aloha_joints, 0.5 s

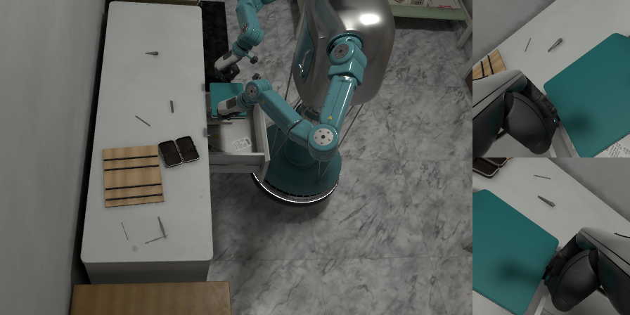R joints 66 6 -76 104 31 -97 89, 432 73 226, -17 16 -97, 99 -1 -17, 0, tips 21 44 80, 17 46 124, 6 44 75. L joints 54 68 -60 129 49 -69 65, 433 248 227, -17 -16 -97, -99 -1 17, 0, tips 21 -44 80, 17 -48 124, 6 -44 74. Torso joints 255. Base. Camera 662 1360 1598, -14 -56 -82, -99 7 13
[0.945, 1.183, -1.052, 2.248, 0.862, -1.200, 1.127, 0.00, 0.021, -0.044, 0.080, 0.017, -0.048, 0.124, 0.006, -0.044, 0.074, 1.149, 0.105, -1.332, 1.823, 0.541, -1.693, 1.545, 0.00, 0.021, 0.044, 0.080, 0.017, 0.046, 0.124, 0.006, 0.044, 0.075, 0.255, 0.000, 0.000, 0.000]

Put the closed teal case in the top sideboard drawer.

[0.756, 1.103, -1.139, 2.073, 0.628, -0.988, 1.144, 0.00, 0.021, -0.045, 0.080, 0.017, -0.049, 0.125, 0.006, -0.043, 0.075, 1.014, 0.095, -1.462, 1.635, 0.390, -1.453, 1.561, 0.00, 0.021, 0.045, 0.081, 0.018, 0.044, 0.123, 0.006, 0.044, 0.075, 0.256, 0.000, 0.000, 0.000]
